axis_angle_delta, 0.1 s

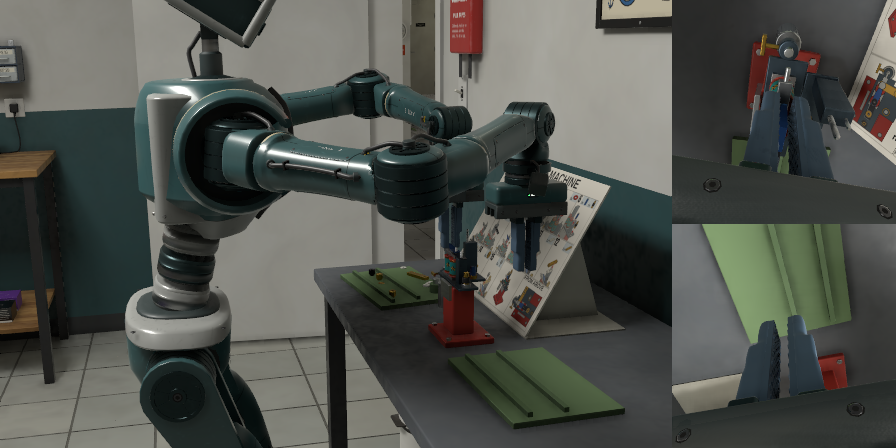R 469 -285 1040, 0 -2 -100, -100 -2 1, 8. L 434 -31 1016, 0 -1 -100, 100 -3 0, 9. Base. Camera -25 -1442 1379, 17 96 -22, 98 -18 -3

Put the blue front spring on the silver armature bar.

right position: 0.0 0.0 0.0; gripper: 0.9
left position: 0.0 0.0 -0.3; gripper: 0.7
